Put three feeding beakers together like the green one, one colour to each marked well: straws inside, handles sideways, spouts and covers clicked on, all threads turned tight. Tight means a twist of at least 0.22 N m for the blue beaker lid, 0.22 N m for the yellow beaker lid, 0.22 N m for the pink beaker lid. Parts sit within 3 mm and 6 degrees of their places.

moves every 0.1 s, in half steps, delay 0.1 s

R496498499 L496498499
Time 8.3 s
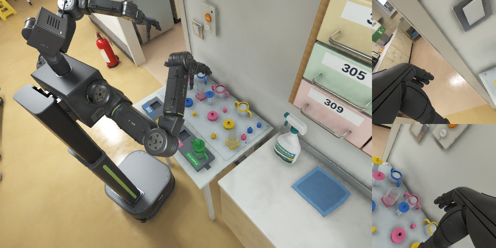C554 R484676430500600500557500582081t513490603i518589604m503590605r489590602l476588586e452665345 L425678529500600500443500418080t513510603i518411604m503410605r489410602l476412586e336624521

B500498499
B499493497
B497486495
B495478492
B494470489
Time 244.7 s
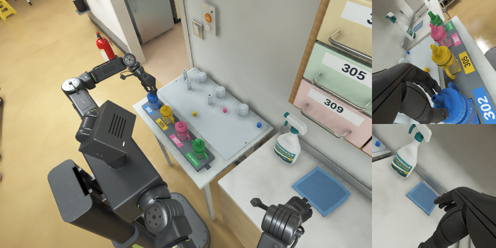C554 R549695294500600500579500561081t513490603i518589604m503590605r489590602l476588586e494683223 L415720463500600500416500554030t513485605i520442606m505443606r491464547l481465543e341676431

L552446478500504500500t500504500r500501503l501501502
L580472471500508500500t500499500i500497500
L597488464500510500500t500498500r500500502l500500501
L608496460500510500500
L613504456500510500500
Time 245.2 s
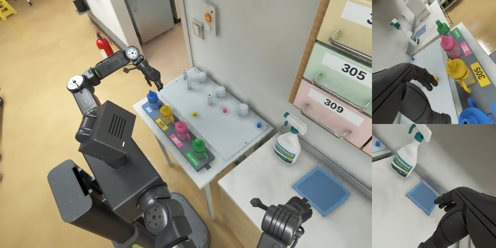C554 R549695294500600500579500561081t513490603i518589604m503590605r489590602l476588586e494683223 L426710459500600500418500557050t513492604i520429605m505430605r491466552l482467547e347676436

L613524456500510500500r500500502l500500501
L613552456500510498500l500500501e589532539
L613590458500510498500l501500501e586546533
L613620458500510498500r500500501l501500501e591558528
L611640458500510498500e598560523
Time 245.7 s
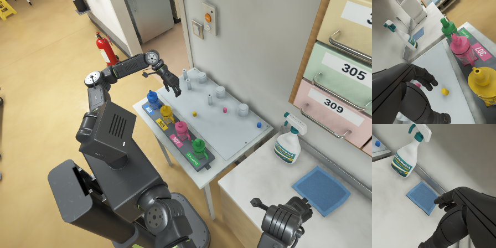C554 R549695294500600500579500561081t513490603i518589604m503590605r489590602l476588586e494683223 L450717450499600500422499563050t513492604i520429605m505429605r492466555l482467549e364682445

L604642459500510498500l500500501
L585616468500508498500
L559582476
L531546487
L511522494
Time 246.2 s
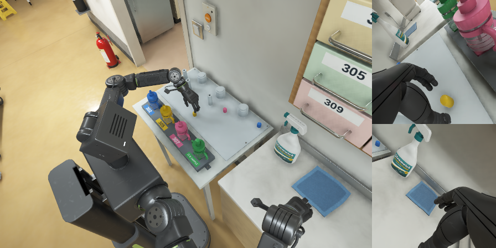C554 R550695294500600500579500561081t513490603i518589604m503590605r489590602l476588586e494684223 L470741443499600499426500567050t513492604i520429605m505429605r492466556l482467550e382693448

hold
hold
hold
hold
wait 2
L498498502
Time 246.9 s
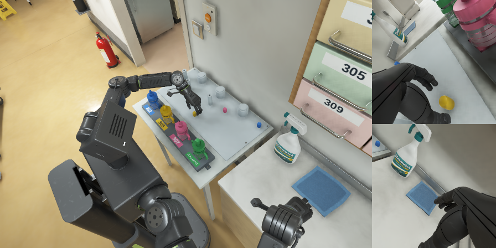C554 R549695294500600500579500561081t513490603i518589604m503590605r489590602l476588586e494684223 L471744443500600500426500568050t513492604i520429605m505429605r492466556l482467550e384694448

hold
hold
L498498500
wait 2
L499514496t500494500i500505500m500505500
L499530494
L499536496i500505500m500505500
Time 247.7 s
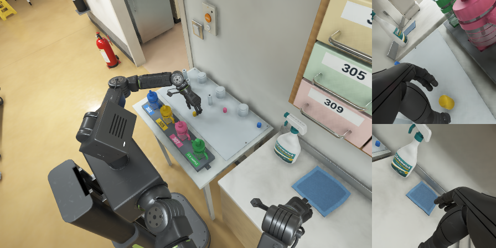C554 R549695294500600500579500561081t513490603i518589604m503590605r489590602l476588586e494684223 L471745443500600500426500567045t513489604i520432605m505432605r492466556l482467550e384694448

L498532498t500496500i500505500m500505500
L498522500t500496500i500505500m500505500
L498514500i500505500m500504500
Lt500496500i500505500m500504500
Lt500496500i500505500m500504500
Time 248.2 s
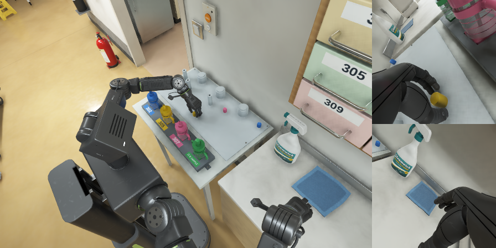C554 R549695294500600500579500561081t513490603i518589604m503590605r489590602l476588586e494684223 L472751442500600500426500567031t513483604i520439605m505439605r492466556l482467550e384697447

Lt500496500i500505500m500504500
Lt500496500i500505500m500504500
Lt500496500i500505500m500504500
Lt500496500i500505500m500504500
Lt500496500i500505500m500504500
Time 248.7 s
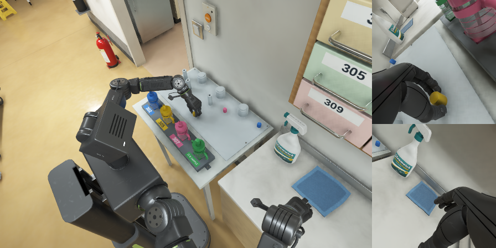C554 R549695294500600500579500561081t513490603i518589604m503590605r489590602l476588586e494684223 L472751442500600500426500568019t513478604i520446605m505445605r492466556l482467550e384697447

Lt500501500i500501500m500504500
Lm500505500
Lt500496499i500503499m500501500
Lt501489498i499505499m500501499r500500498l500500499
L496492499m500500499l501500498
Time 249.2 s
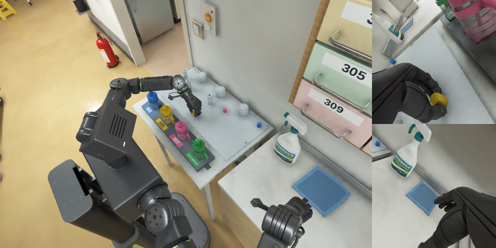C554 R549695294500600500579500561081t513490603i518589604m503590605r489590602l476588586e494684223 L472751442500600500426500568017t513478605i520449605m505448606r492466556l482467550e384697447

L492478497t501492498r500500497
L477448494i499505498m500503498l501500498
L451408490t501492498i499507498m500504498r500500498l500500498
L425376485r500500498l500500498
L406356482t501490498r500500498l500500498
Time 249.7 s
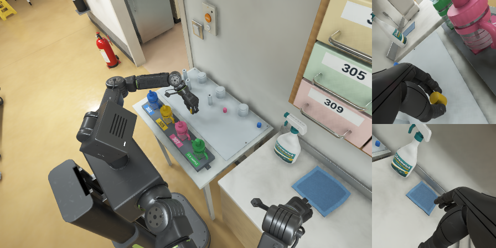C554 R550695294500600500579500561081t513490603i518589604m503590605r489590602l476588586e494684223 L467741441500600500426500567015t513476604i520449606m505448605r492466552l482467547e380694447

L398354481t501488497m500504499r500500498
L394360480i499507498r500500498l500499498
L394388478m500505498r500500498
L394426478t502488497r500499498
L408462480
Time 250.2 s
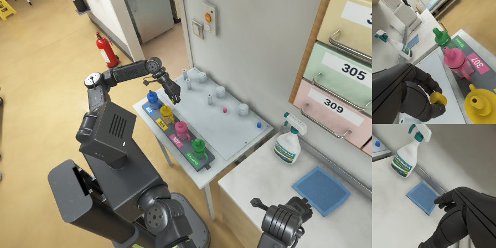C554 R549695294500600500579500561081t513490603i518589604m503590605r489590602l476588586e494684223 L447715438501600501426500567014t512476604i520449606m506448605r492466549l482466544e361682444

L427484486
L455494490i499507497r500499499l500499499
L477498494
hold
hold
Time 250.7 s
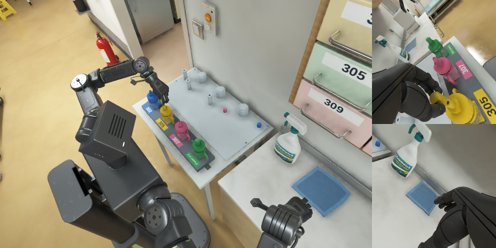C554 R549695294500600500579500561081t513490603i518589604m503590605r489590602l476588586e494683223 L436711435500600500426500567014t512476604i521449605m506448605r492465548l482465543e349677437

Lt503488497r500499499
hold
L498502500
L498514498
L498528498
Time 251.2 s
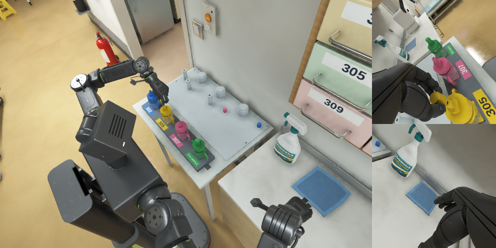C554 R549695294500600500579500561081t513490603i518589604m503590605r489590602l476588586e494684223 L436712435500600500426500567014t513476605i521449605m506448605r492464547l482465543e349677437

L496536497
L496538497
L498532498
L498526498
L498518500
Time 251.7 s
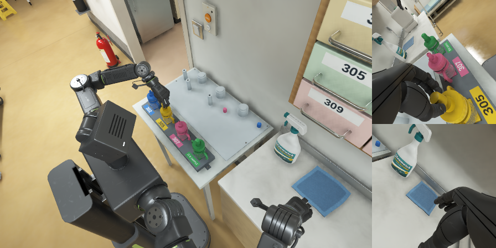C554 R549695294500600500579500561081t513490603i518589604m503590605r489590602l476588586e494684223 L436719435500600500426500567014t513476605i521449605m506448605r492464547l482465543e348677437

L498510500
hold
L498502498
Lt504488497i498507498m499504499
hold
hold
